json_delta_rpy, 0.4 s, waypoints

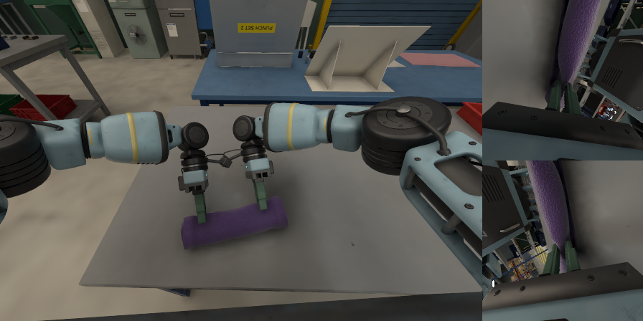R 425 -72 48, -78 -12 -62, 61 9 -78, 12. L 398 86 45, -77 -10 -63, -63 -9 77, 9. Base. Head -3 48. Camera 204 -4 476, 67 -3 -74, -5 -100 0

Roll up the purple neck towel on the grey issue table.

{"right": {"position": {"x": 19.5, "y": 3.4, "z": -9.1}, "rotation": {"roll": -0.5, "pitch": 0.5, "yaw": 0.0}, "grip": 0.07}, "left": {"position": {"x": 19.3, "y": 2.6, "z": -9.7}, "rotation": {"roll": 0.0, "pitch": 0.5, "yaw": 0.0}, "grip": 0.00}, "base": {"forward": 0.1, "left": 0.0, "turn_left": 0.0}}
